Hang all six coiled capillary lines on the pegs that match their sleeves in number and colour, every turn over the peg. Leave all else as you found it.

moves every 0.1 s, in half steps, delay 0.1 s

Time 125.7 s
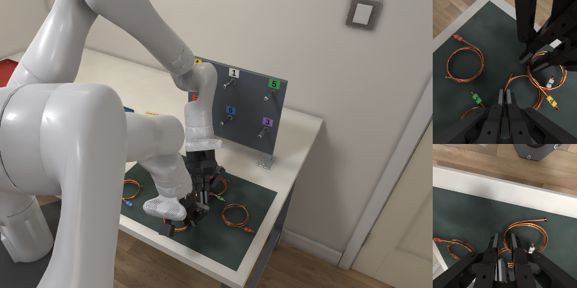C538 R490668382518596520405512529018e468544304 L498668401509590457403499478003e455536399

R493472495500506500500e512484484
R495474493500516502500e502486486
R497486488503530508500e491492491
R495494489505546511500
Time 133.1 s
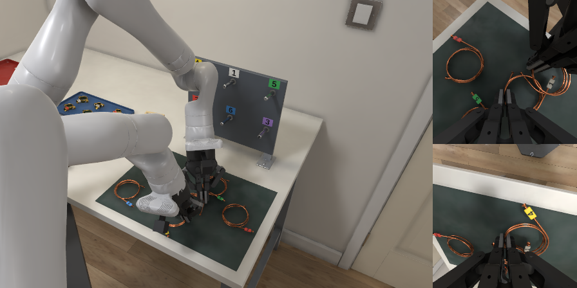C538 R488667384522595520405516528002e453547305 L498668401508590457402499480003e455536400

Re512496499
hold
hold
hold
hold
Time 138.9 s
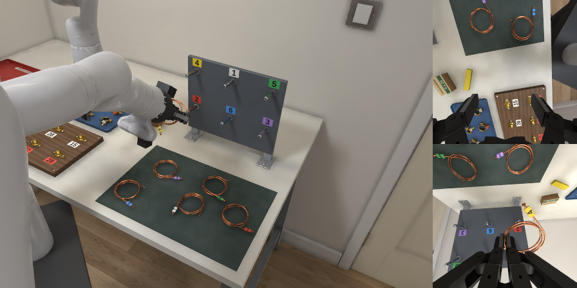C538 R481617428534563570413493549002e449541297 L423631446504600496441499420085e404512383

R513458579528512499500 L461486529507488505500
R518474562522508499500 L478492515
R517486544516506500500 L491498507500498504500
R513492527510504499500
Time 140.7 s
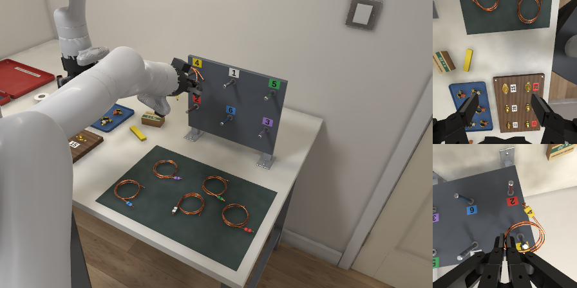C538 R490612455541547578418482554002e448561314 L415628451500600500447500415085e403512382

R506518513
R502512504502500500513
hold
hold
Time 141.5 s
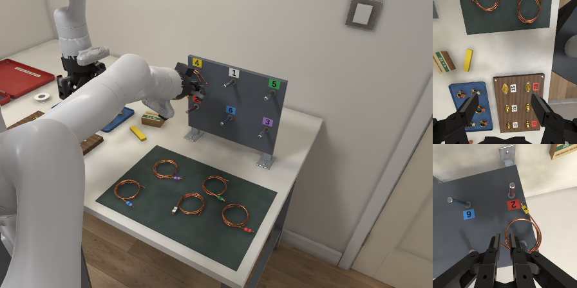C538 R491615457541547578418481554016e450566317 L415628451500600500447500415085e403512382

hold
hold
hold
hold
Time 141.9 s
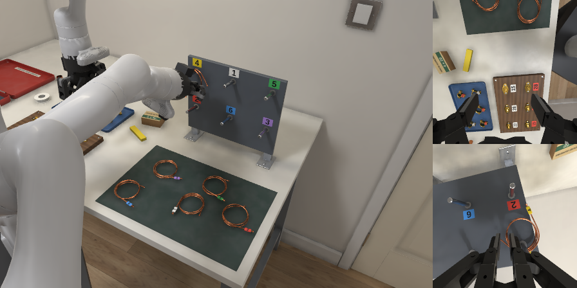C538 R491615457541547578418481554016e450566317 L415628451500600500447500415085e403512382

hold
hold
hold
hold
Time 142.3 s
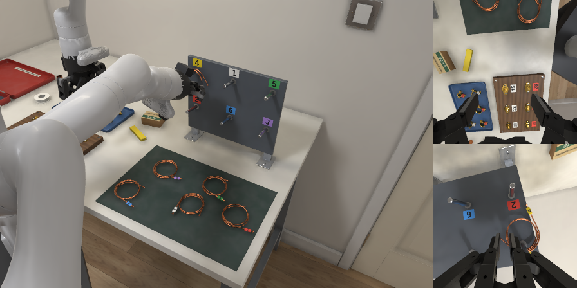C538 R491615457541547578418481554016e450566317 L415628451500600500447500415085e403512382

R495500491496500500500
R487500479492500503500
R477498462489500505500
R468504447481500508500
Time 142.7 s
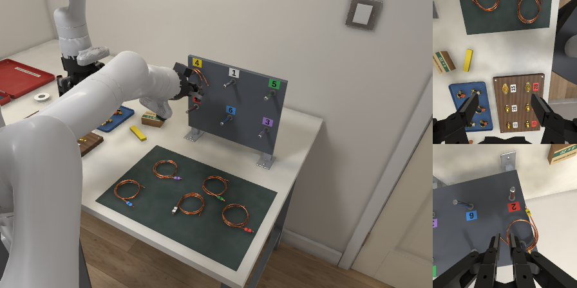C538 R489615454540550577418482555016e450564316 L415628451500600500447500415085e403512382

R454522439473498511500
R446544434468498516540e504476483
R440566435466500516540e500494496
R436574437466500516540e503508506
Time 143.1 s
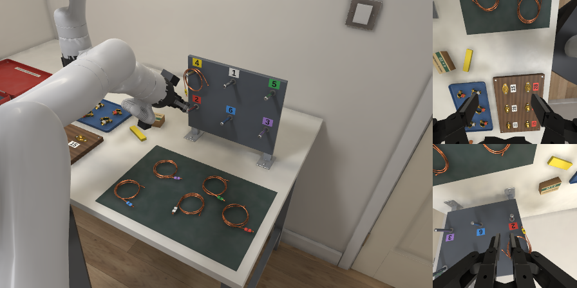C538 R479622440534568565419486557016e450555311 L415628451500600500447500415085e403512382

R432576440464498516540
R436576439464498516540
R437576441464500516540
R437576441464500516540
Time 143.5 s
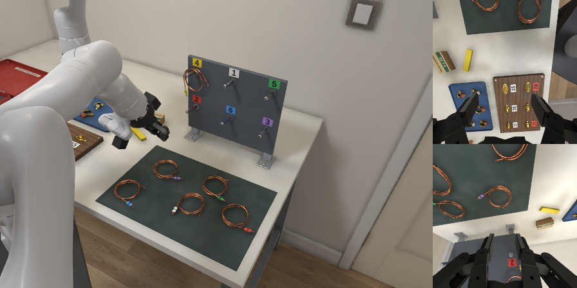C538 R465638427524586546420491559044e450557312 L415628451500600500447500415085e403512382

R439574441466498516534
R441572443467498514500
R448562452471500513500
R459550461475500511500
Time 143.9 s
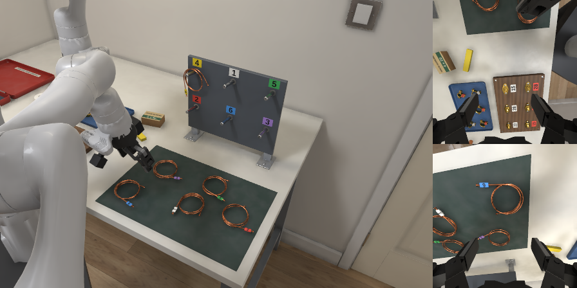C538 R451653415514596523420497560085e451566318 L415628451500600500447500415085e403512382

R477532473483500508500
R486522484491500505500
R493510493
R498502498498500500500
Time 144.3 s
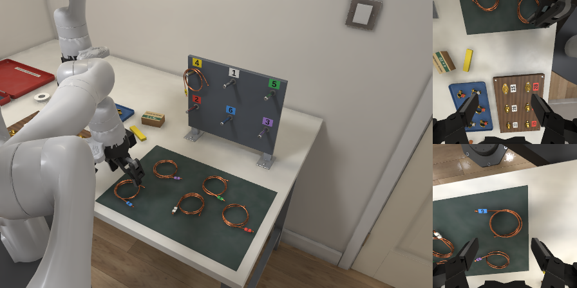C538 R446659410510599514420500560085e451573321 L415628451500600500447500415085e403512382

hold
hold
R500502500
hold
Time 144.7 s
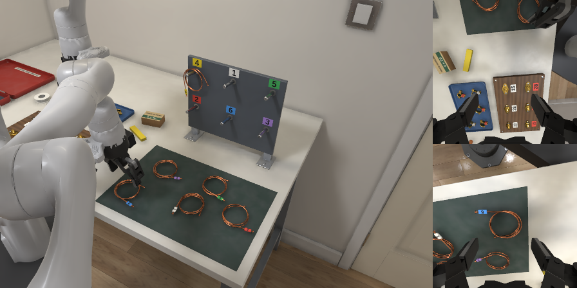C538 R446659410510599513420500560085e451574322 L415628451500600500447500415085e403512382

R500502500
R500514500
R502528500
R502542500
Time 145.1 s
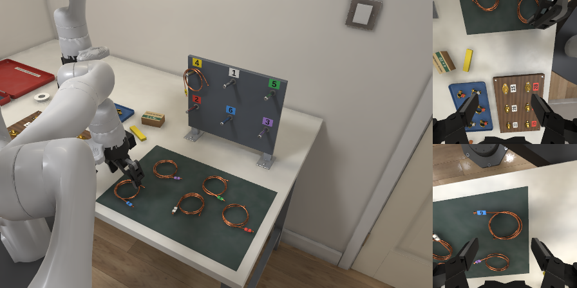C538 R446661410510599513420500560085e451574322 L415628451500600500447500415085e403512382

R500544500
R500534500
R500522500
R500510502
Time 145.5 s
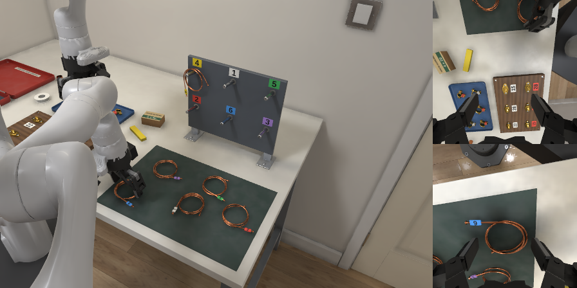C538 R446670410510599513420500560085e450576323 L415628451500600500447500415085e403512382

hold
R500500500
R500498500500500500481
hold
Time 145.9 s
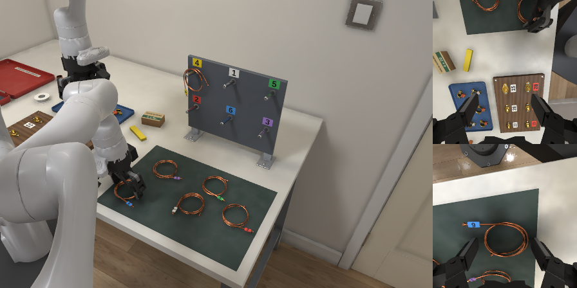C538 R446671410510599513420500560085e450577323 L415628451500600500447500415085e403512382

hold
hold
hold
hold
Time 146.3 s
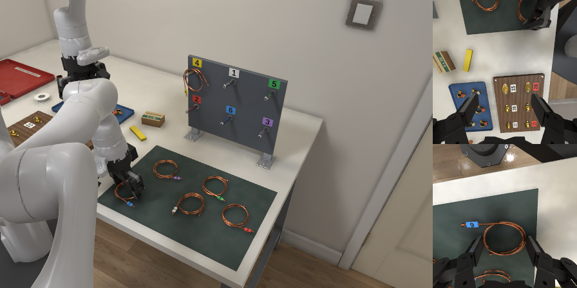C538 R446670410510599513420500560070e450577323 L415628451500600500447500415085e403512382

hold
R500502500500500500496
hold
hold
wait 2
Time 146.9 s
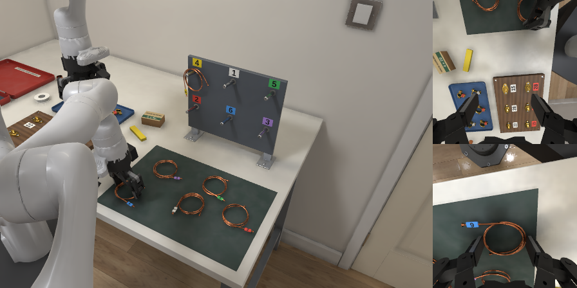C538 R446670410510599513420500560070e450577323 L415628451500600500447500415085e403512382

hold
hold
R500488500502500500500
R502472500504502500500
R509450505509504495500e487462479
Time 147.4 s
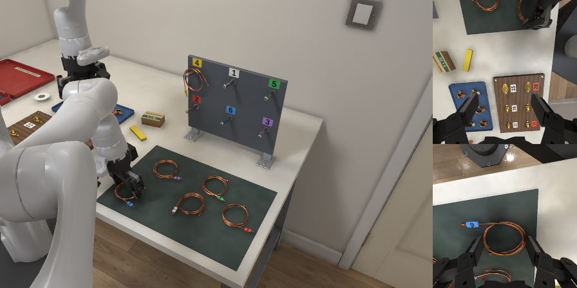C538 R446669409510599513420500560069e450576323 L415628451500600500447500415085e403512382

R522440512515508492500e483452472
R541450519521512489500
R564466527526514485500
R572476530530516482500
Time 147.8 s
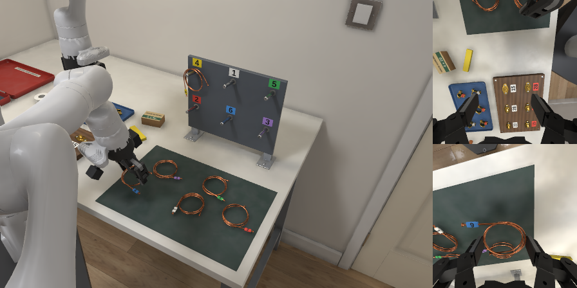C538 R453658413518595525425497566069e448566317 L415628451500600500447500415085e403512382

R570472532532516484500
R570472532532514484500
R574474529532516482500
R570474530532516482500
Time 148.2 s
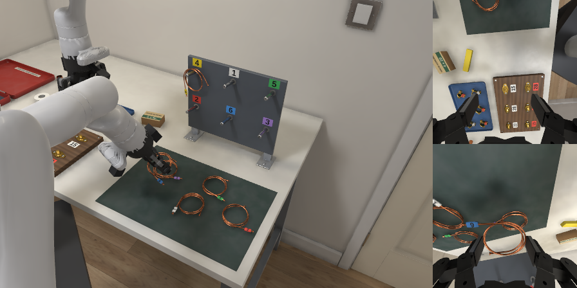C538 R467653419531586541431490572069e444559312 L415628451500600499447499415085e403512382

R568472532532516482500e451514492
R572474532532516482500e445528498
R572476530532516482500e446542504
R572474530532516482500e445554509
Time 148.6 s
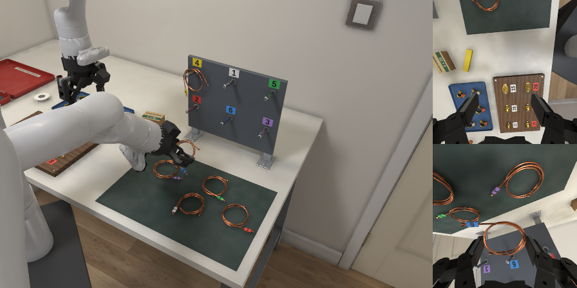C538 R486647426549567556440480577069e435561310 L415628451500600500447500415085e403512382

R570474532532514482500e447570514
R567476536530514482500e454586522
R559478541530514482500e465598528
R541482543526512485500e479594529
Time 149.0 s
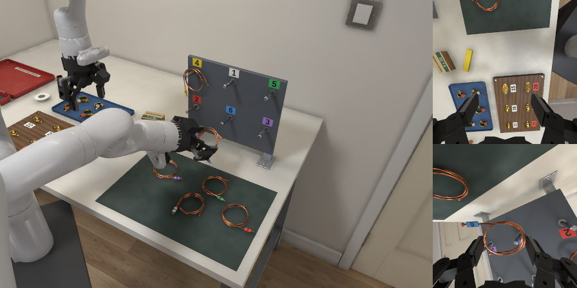C538 R501641434563547562446469578069e426575314 L415628451500600500447500415085e403512382

R527488541519510488500e493582525
R515494528511506493500
R508500515505502495500
R503500506504500498500
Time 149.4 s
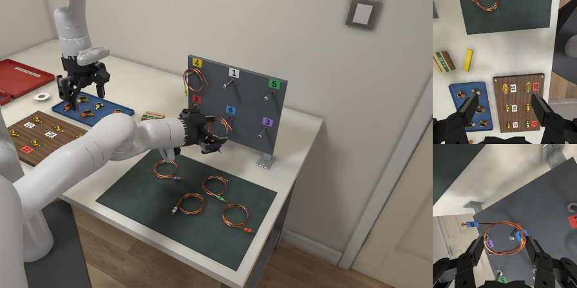C538 R507639441570535563449463577069e425590319 L415628451500600500447500415085e403512382

hold
hold
hold
hold
R506502513
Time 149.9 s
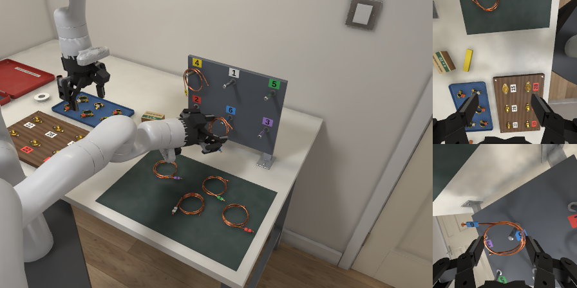C538 R507639441570534563448462577069e424592319 L415628451500600500447500415085e403512382

R511506527
R519512538
R519516544
R514518535
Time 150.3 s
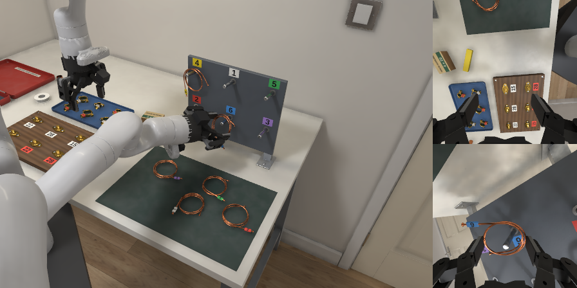C538 R510640448570534563449463577069e430595323 L415628451500600500447500415085e403512382

R506520519500498500516
R501514508
R500508502
hold
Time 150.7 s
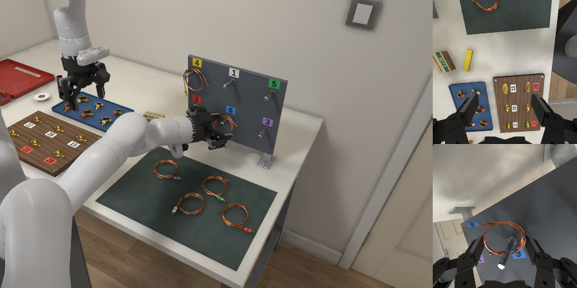C538 R511644452570534563448463577069e437600326 L415628451500600500447500415085e403512382

R500502500
hold
hold
hold
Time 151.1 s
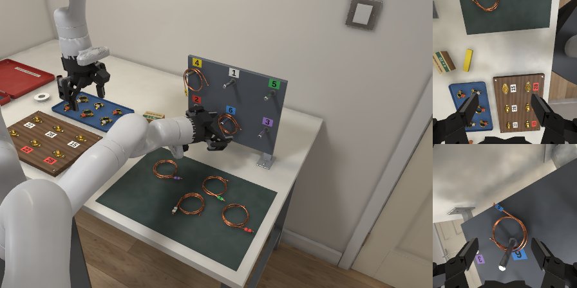C538 R511644452570534564448463577085e437601326 L415628451500600500447500415085e403512382

hold
hold
hold
hold
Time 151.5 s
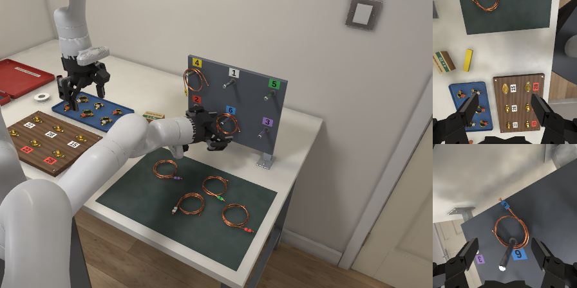C538 R511644452569534564448463577085e437601326 L415628451500600500447500415085e403512382

hold
R495498495498500502500
R492494485492498503500
R482490470487492508500
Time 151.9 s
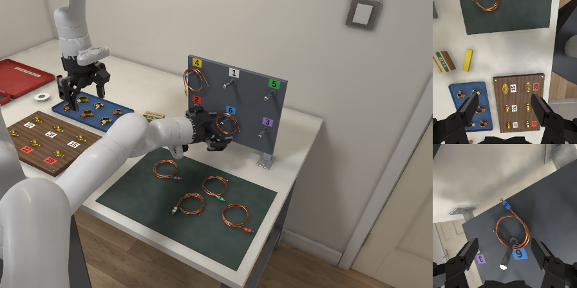C538 R511644451569535563448463577085e436600326 L415628451500600500447500415085e403512382

R477492456481490510500
R479496446475488513500
R489504439470484518500
R505510439468484518500
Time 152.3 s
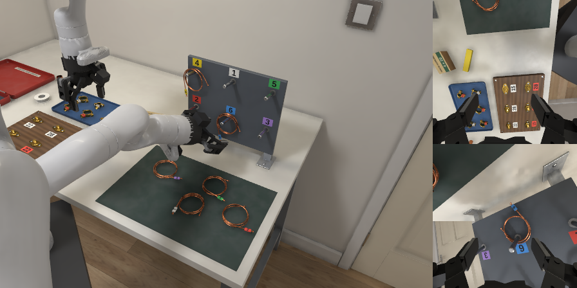C538 R506643441560550562444471578085e435582321 L415628451500600500447500415085e403512382

R513516442468484518500
R513524444468484520500
R519520443468484520500e600438480
R519518443468484518500e601454482
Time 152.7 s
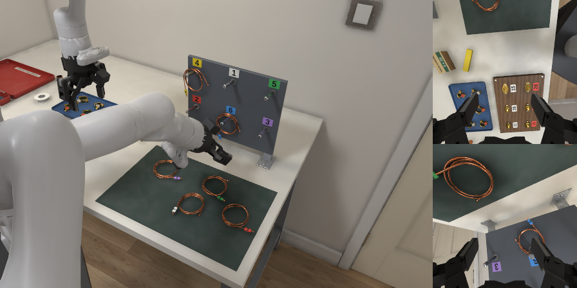C538 R509647428546570555437482576085e451561315 L415628451500600500447500415085e403512382

R517522442468484518500e601466484
R521518441468484520500e595480489
R521520443468484520500
R521520443468484518500
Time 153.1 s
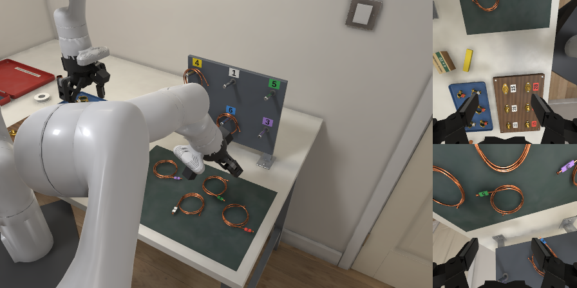C538 R512651415530586541430491571085e471553311 L415628451500600500447500415085e403512382

R519520441468484518500
R521520441468484520500
R521522441468484520500
R519524443468484518500
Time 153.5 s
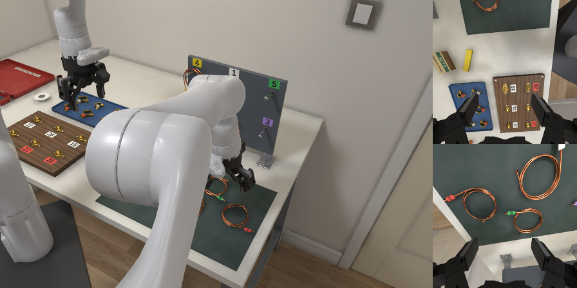C538 R516655402514596522422497563085e486554311 L415628451500600500447500415085e403512382

R518520448470486516500
R517518456475490513500
R516514464481492510500
R508508479489496507500
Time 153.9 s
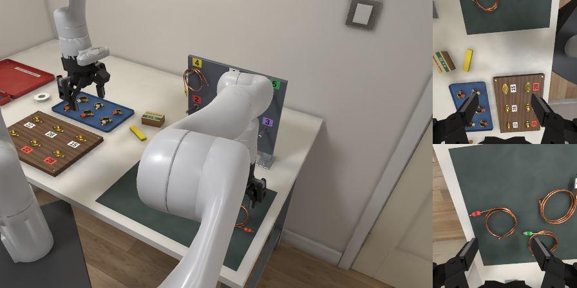C538 R519659392502600504416500555085e496563314 L415628451500600500447500415085e403512382

R505504491494498503500
hold
hold
hold
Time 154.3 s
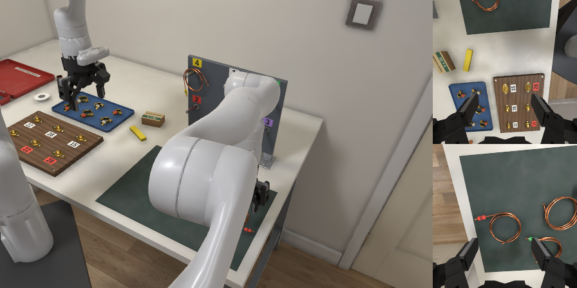C538 R520659390500600500415500553085e499566315 L415628451500600500447500415085e403512382

R500514498
R500530496
R498544496
R500544496
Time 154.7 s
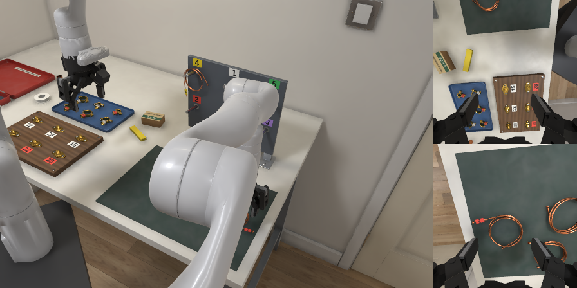C538 R520664390500600500415500553085e499567315 L415628451500600500447500415085e403512382

R500536498
R500522500
R500508502
hold
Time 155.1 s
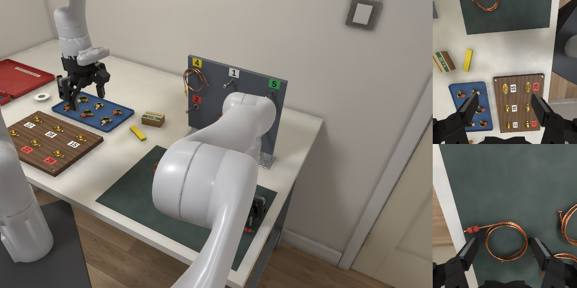C538 R520671389500600500415500553085e499569316 L415628451500600500447500415085e403512382

R500500500500500500481
R500500500
hold
hold
hold
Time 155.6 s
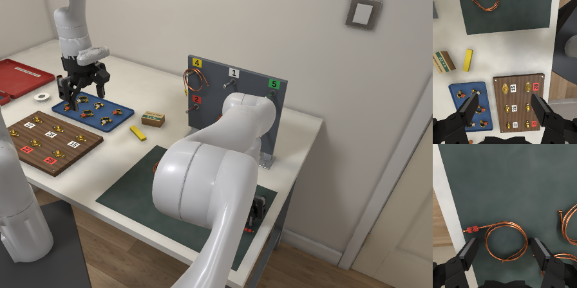C538 R520671389500600500415500553081e499569316 L415628451500600500447500415085e403512382

hold
hold
hold
R500488500502500500497
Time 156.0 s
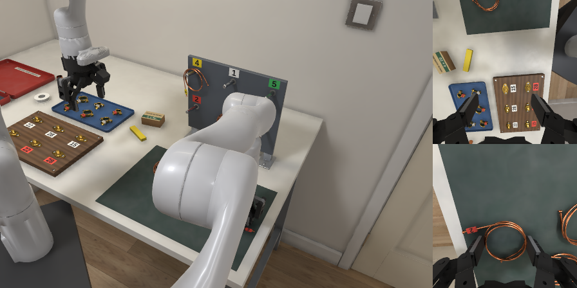C538 R520671389500600500415500553069e499569316 L415628451500600500447500415085e403512382

R498472500504500500500
R493450511509500495500
R485442524513500492500
R462450549523500487500e448452484
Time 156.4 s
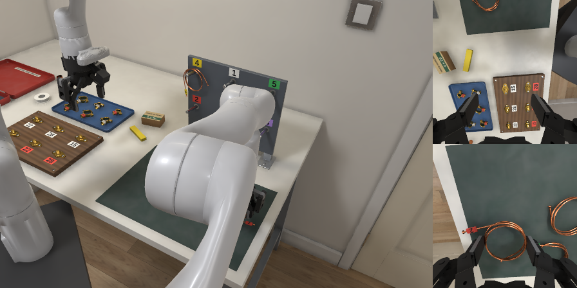C538 R520665390502600504415500553069e498564314 L415628451500600500447500415085e403512382

R448466569530500484500e432456488
R437474578532500482500
R443470581534502482500
R437468584534500482500
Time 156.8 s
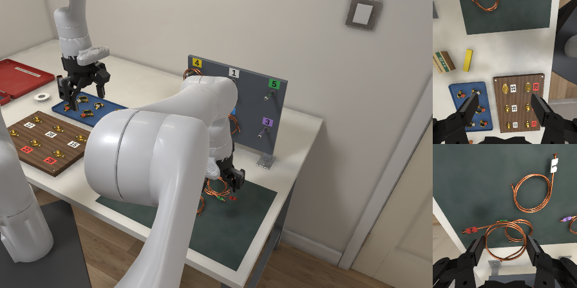C538 R508655406514595527415498553069e485555311 L415628451500600500447500415085e403512382

R435470582534500482500
R437472582536500482500
R441472584536500480500
R437472584534500480500e393526511
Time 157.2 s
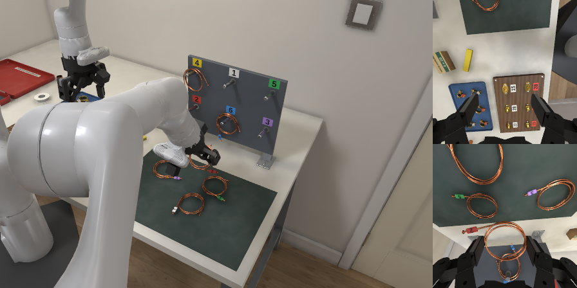C538 R495649424526583550415495553069e469553311 L415628451500600500447500415085e403512382

R435472582534500480500
R443470583536500482500
R451472582536500482500
R475478574530500482500
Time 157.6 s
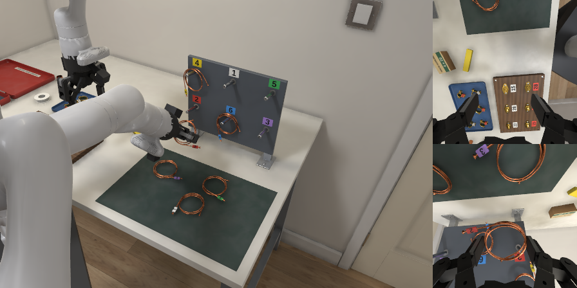C538 R482642442536564568414493551069e448561314 L415628451500600500447500415085e403512382

R491484561524498485500
R509488543519500490500
R507496527511500495500
R502498514505498495500
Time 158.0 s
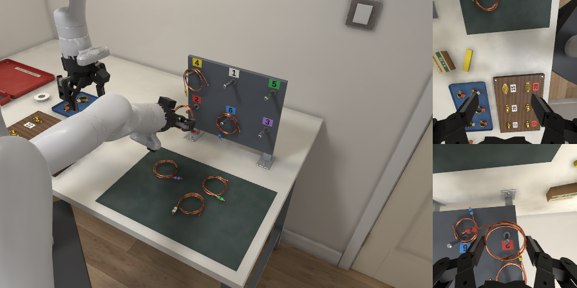C538 R481639454541549577414493550069e437574318 L415628451500600500447500415085e403512382

hold
R504502500502500500500
hold
hold
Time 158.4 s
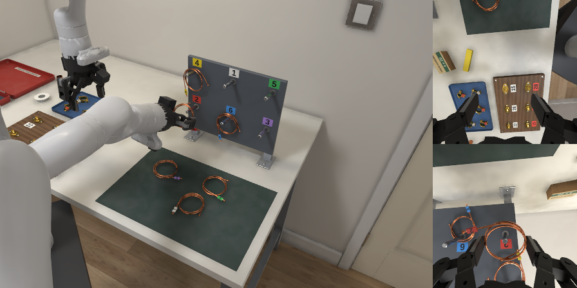C538 R481639455541547578413493549069e436576319 L415628451500600500447500415085e403512382

hold
hold
R507504511
R513508525
R522516536
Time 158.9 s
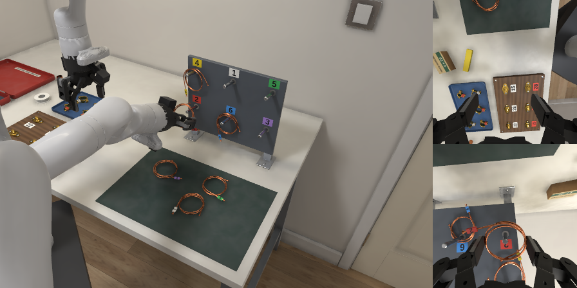C538 R481639456541547579413493549069e437577319 L415628451500600500447500415085e403512382

R521518540
R518520530
R510520517500500500516
R501516508
